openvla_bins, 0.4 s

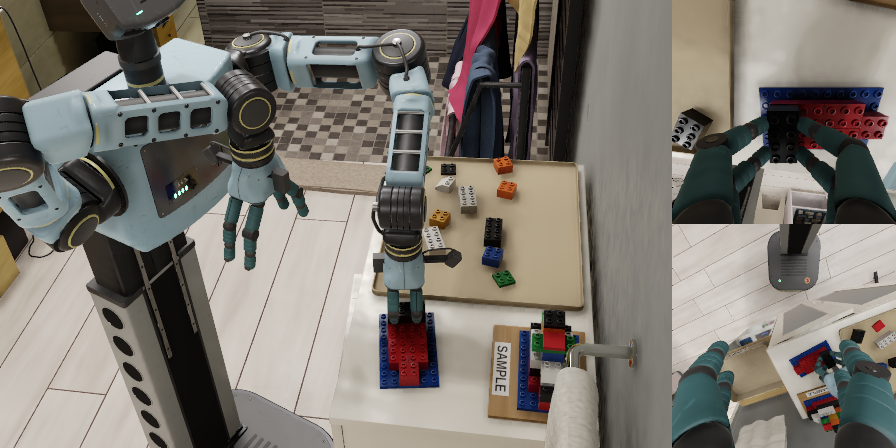R -101 9 1210, 8 76 64, 55 -57 61, 112, tips 19 -66 131, 19 66 131, -19 66 131, -19 -66 131. L 116 142 1386, 7 75 65, -4 66 -75, 24, tips 19 19 130, 19 -21 131, -19 -21 130, -19 20 130. Base. Camera 1062, -8 -76 -64

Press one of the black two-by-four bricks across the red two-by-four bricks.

128 128 128 128 128 128 255 128 128 128 128 128 128 128 128 128 128 128 128 129 135 135 128 128 128 21 128 128 128 128 128 128 128 128 128 128 128 128 128 128 128
